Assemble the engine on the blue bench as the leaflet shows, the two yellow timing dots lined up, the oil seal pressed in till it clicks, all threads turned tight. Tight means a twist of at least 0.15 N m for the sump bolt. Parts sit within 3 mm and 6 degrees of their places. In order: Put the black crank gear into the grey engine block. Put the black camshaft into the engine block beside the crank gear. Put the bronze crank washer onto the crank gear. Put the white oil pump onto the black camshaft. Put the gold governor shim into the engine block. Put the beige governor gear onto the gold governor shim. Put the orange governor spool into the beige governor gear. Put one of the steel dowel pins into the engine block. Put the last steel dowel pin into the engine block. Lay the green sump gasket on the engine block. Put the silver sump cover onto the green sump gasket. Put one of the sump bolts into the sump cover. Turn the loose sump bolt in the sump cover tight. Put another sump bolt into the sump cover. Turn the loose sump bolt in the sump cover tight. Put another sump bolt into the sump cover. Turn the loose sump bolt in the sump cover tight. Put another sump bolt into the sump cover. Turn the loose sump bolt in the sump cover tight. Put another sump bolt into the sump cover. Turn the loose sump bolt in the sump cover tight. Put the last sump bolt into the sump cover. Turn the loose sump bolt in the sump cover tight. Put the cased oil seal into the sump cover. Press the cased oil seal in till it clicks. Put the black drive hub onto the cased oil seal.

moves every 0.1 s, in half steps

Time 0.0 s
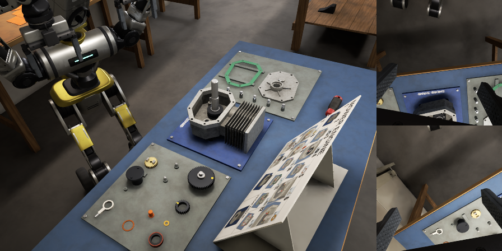C543 R398613443500600500581500558110e333583462 L449613508500600500581500559110e466589571

hold
R500496500 L500496500
R500482500e500482500 L500482500e500482500
R500466500e500464500 L500466500e500464500
R500454500e502456499 L500454500e500456500
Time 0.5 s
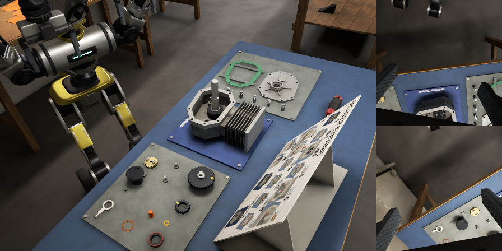C543 R398608443500600500581500558110e333579462 L449608508500600500581500559110e466585571

R500450500e504458501 L500450500e497456497
R500452500e504458501 L500452500e497458497
R500456500e502460499 L500456500e499460498
R500460500e500460500 L500460500e500460500
R500464500e498460501 L500464500e501460502
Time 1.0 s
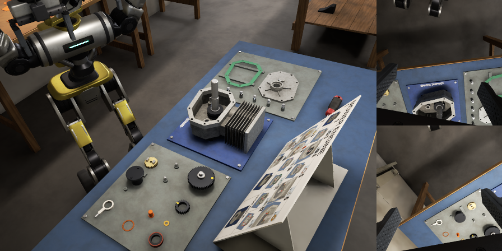C543 R398595443500600500581500558110e334568462 L449596508500600500581500559110e465574570

R500466500e498460499 L500466500e502460501
R500474500e495462497 L500474500e505464503
hold
R500498500
hold
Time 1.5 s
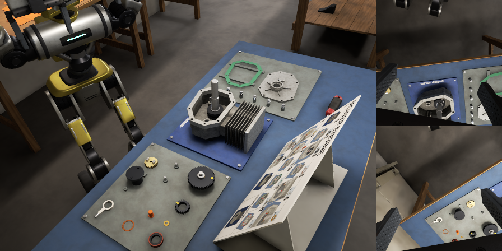C543 R398591443500600500581500558110e333561462 L449592508500600500581500559110e466567571

hold
hold
B501500501
B508500508
B520500519
B533501531
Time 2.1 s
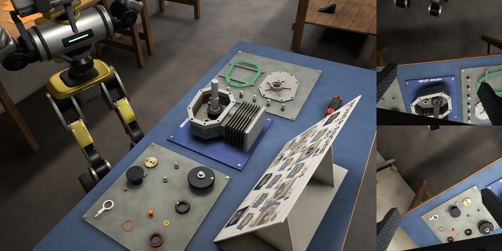C543 R405591440501600500579500561110e337561458 L453591507500600499579500562110e467567570

R505502497 B544502542
R504502499 B553503552
L502500501 B559503558
B562503560
R502500499 B562503560
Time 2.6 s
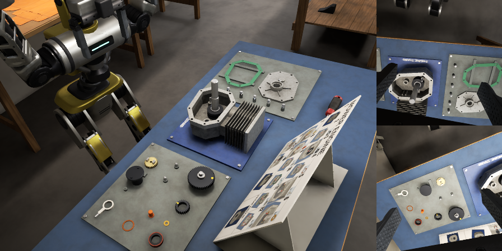C543 R445591426500600500565500576110e373561432 L478591501500600500564500576110e479567567

B559503558
B554503553
B545502545
B535502534
B522501522
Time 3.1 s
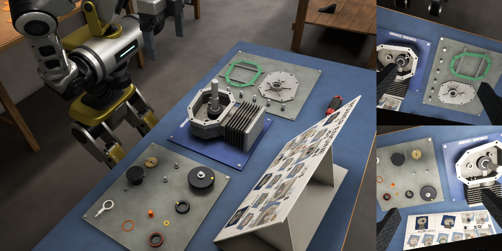C543 R480591422500600500551500586110e411561414 L500591502500600500551500586110e490567566

R496498501 B510500510
L496498499
hold
hold
hold
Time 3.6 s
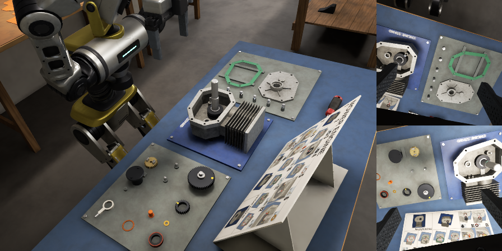C543 R481591422500600500550500587110e414561412 L501591502500600500550500587110e490567566

hold
hold
R498492494501510502460e507504494 L509496502500492500460
R498492486503522503460e512510484 L520496505500482500460e512506499
R499516473505540505460e508520469 L535520507500472500460e525520508
R498546463508558508489e499524459 L546552510500464500486e526526518
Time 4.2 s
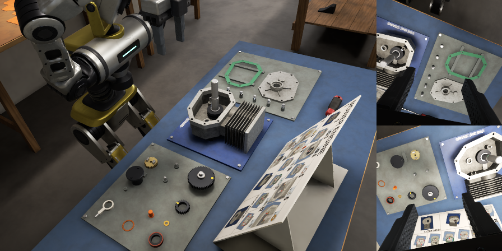C543 R481591419498600502564499577061e416563409 L505592503500600500539500592064e493569567

R496570453511574510500e492530446 L557574514500454500500e531534525
R496582447513584509500e485540438 L564582514500448500500e536542526
R498586445514588507500e479552429 L566588513500446500500e533544522
R500588444516590504500e473556429 L566588515500446500500e537548521
R500586444519592501500e463560431 L566588515500446500500
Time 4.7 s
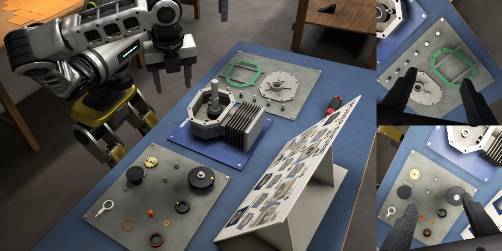C543 R481613405499598517599499510060e411575392 L522615506500600500492500600060e502580573

R502586444518592499500e456568435 L566588515500444500500
R503588441517592495500e451576439 L566588515501444498500e528546511
R505586441514592492500e444578447 L566588515499446498500e529550509
R506586438514592490500e441576458 L566588515499446498500e524542506
R506586436511592487500e439574467 L566586515500446500500e525542502
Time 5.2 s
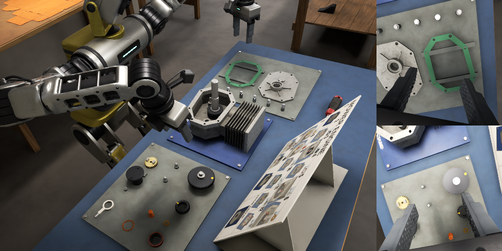C543 R482637389523594524572500431060e397595376 L540639511500600500443500582060e509592576

R505586434508592485500e440570477 L562582515500450500500e527548501
R505582434508588483500e446564485 L556574514499454498500e525546500
R503574441504578484500e458556490 L542556510499464498500
R501562448503568487500e469546494 L528536505499476498500
R500544463502550491500 L516518504500488500500
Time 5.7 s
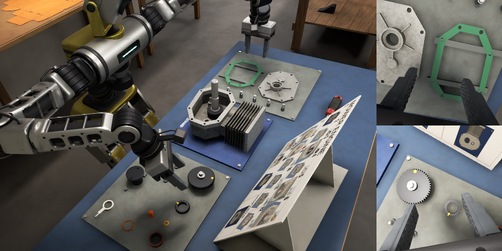C543 R483658372547588502504500400060e385611372 L553657514500600500417500555060e515601575

R500528475498532494500
R499516488499516496500 L500500500
R498504494499506498500
R499500498
hold
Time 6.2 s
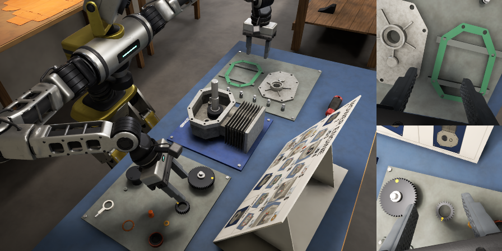C543 R483662369550586494488500401060e383613372 L554657514499600500416500554060e515601575

R501502502
R498516501
R494532502
R492546502501502502500e495522497
R492554500
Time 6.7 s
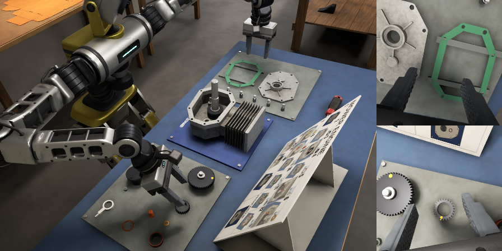C543 R482670369549587494487500401060e383615372 L553657514500600500416500554060e515601575

R494556500
R496554501
R498550501
R500544500
R500532500
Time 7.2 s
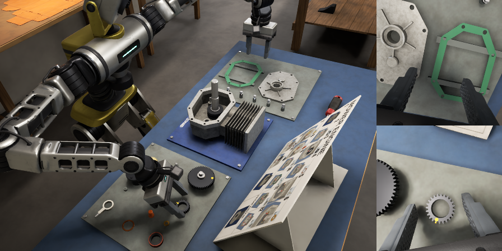C543 R481683369549587494487500401060e384619371 L554657514500600500416500554060e515601575

R500520500
hold
R500502500
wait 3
R500500500500500500460
R500500500500500500460
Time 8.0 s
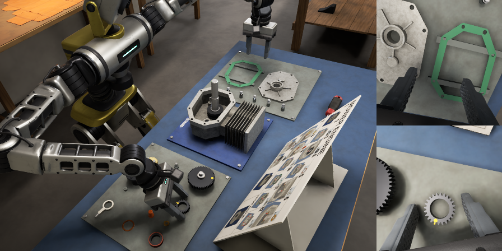C543 R481685369549587494487500401045e384620371 L554657514499600500416500554060e515601575

R500500500500500500460
R500500500500500500490
R500500500500500500490
R500500500500500500490
R500496500
R501480504500498500500
R505462511500494500500
R512448530500484500500
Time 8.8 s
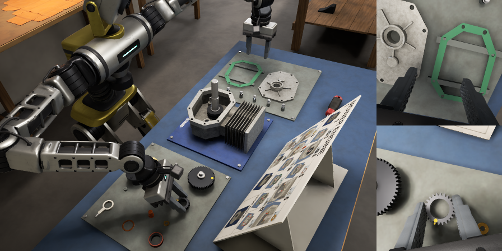C543 R481681370549587495489500401035e384619371 L554657514499600500416500554060e515601575

R518442551500474500500
R525444570500464500500
R528452582500456500500
R533456591500452500500
R532456595500450500500
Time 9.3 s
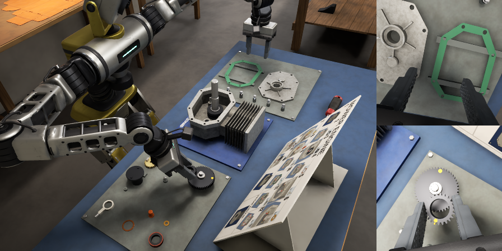C543 R488667389548587511524499403035e391614371 L553657514500600500416500554060e515601575

R532456595502450499500
R532456595502450499500
R532456595500448500500
R530454596500448500500e572470514
R529454594502450499500e576470519
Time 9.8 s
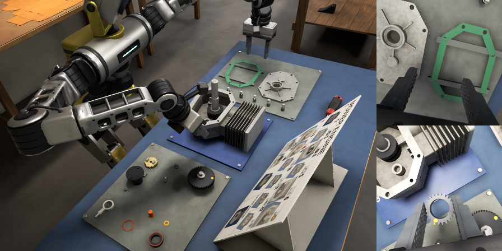C543 R496654415537587533567500425035e408607373 L554657514500600500416500554060e515601575

R529454594500450500500e579474524
R529456594500450500500e585478531
R529456594502450499500
R528456590502450499500
R526456588500452500500
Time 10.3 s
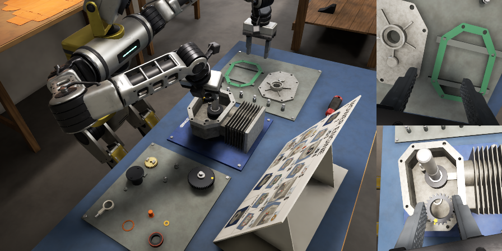C543 R504642441518587546593500464035e431601382 L554657514500600500416500554060e515601575

R523462579500458500500
R519472563500464500500
R514490544500474500500
R510504528500484500500
R504506515502492499500
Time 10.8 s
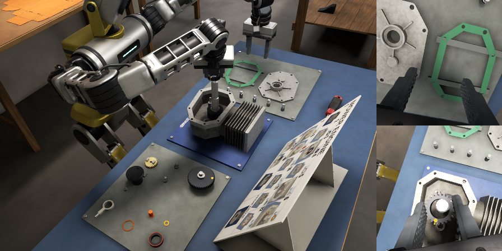C543 R509637456503587549600501493035e446600393 L554657514500600500416500554060e515601575

hold
R500500500
hold
R500502500
R501510498
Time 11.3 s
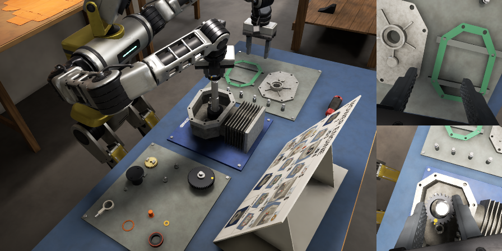C543 R509637457503587550600500495035e446601393 L554657514499600500416500554060e515601575

R501520498498500501500
R501526498e499502498
R500530500
R500536500
R499542498
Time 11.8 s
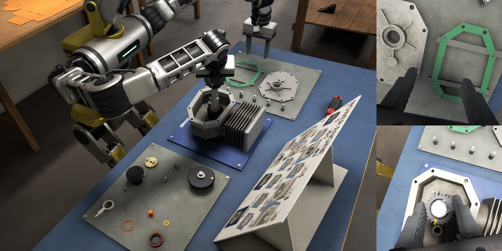C543 R509646457502587549600500495035e447603392 L554657514500600500416500554060e515601575

R499544498
R500544500
R500544500
R500546500
R500546500
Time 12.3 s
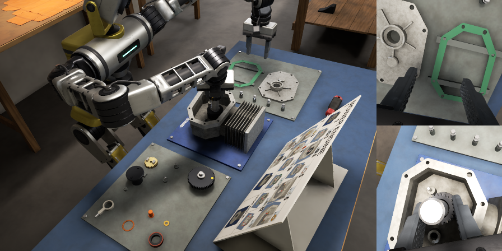C543 R509658457502587549600500495035e447609390 L554657514499600500416500554060e515601575

R499544498
R499542498
R499540498
R500532500
R500520500
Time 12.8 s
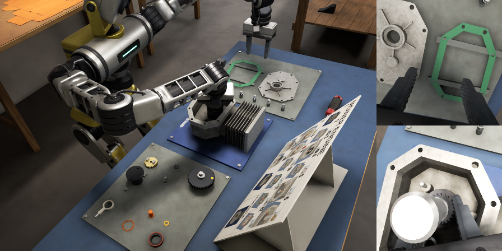C543 R509669457502587549600500495035e448615389 L554657514499600500416500554060e515601575

R500508500
hold
hold
R499504498500500500510
R499504498500500500507
R500502500
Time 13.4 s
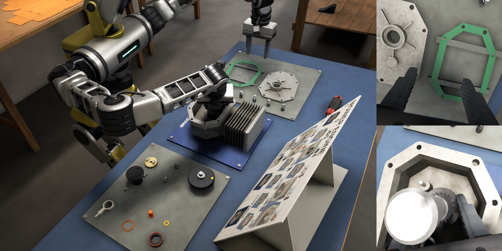C543 R509669456503587549600500495043e448615389 L554657514499600500416500554060e515601575

hold
hold
hold
R500488500e499486502
R500470500
R498450494498502501500
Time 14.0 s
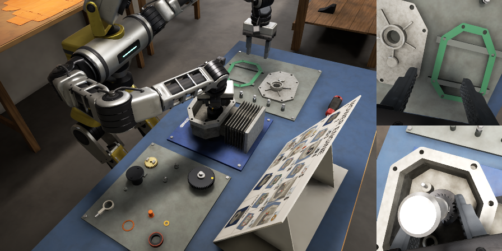C543 R509665456503587549600500494042e448613390 L554657514499600500416500554060e515601575

R498434484498506501500
R493444465496514501500
R488476439494524502500
R484504417492532502500
R482518408490534503500
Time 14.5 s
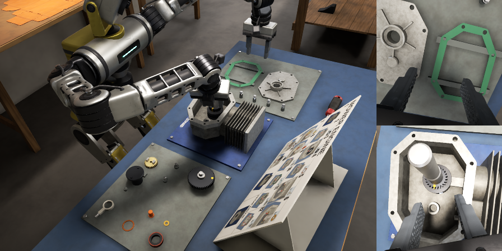C543 R506657441511590543597500474042e438607384 L554657514499600500416500554060e515601575

R479522406488534503500e442492468
R480522408490534503500e441490472
R482522408491536505500e446500475
R479524406491536506500e451504480
R479522406491534506500
